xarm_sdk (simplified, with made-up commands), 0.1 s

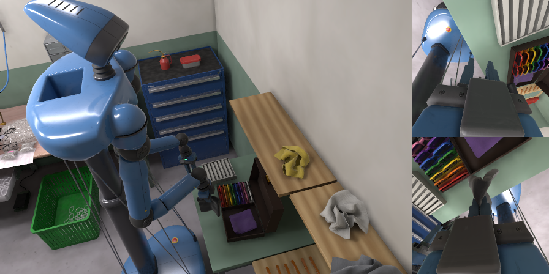R 334 -77 170, 15 9 -98, -41 -90 -14, 7. L 293 186 118, 9 -25 -96, 84 -49 21, 30. Base. Camera 201 -1064 1463, 12 75 -66, 97 -24 -9
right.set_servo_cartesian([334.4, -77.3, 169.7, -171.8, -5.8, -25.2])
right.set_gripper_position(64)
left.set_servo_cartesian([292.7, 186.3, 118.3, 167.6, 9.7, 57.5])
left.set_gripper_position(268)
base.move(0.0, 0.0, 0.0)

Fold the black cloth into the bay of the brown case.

right.set_servo_cartesian([348.4, -96.5, 169.8, -169.5, -6.7, -32.5])
right.set_gripper_position(46)
left.set_servo_cartesian([292.8, 186.4, 118.2, 167.6, 9.7, 57.5])
base.move(0.0, 0.1, 0.0)
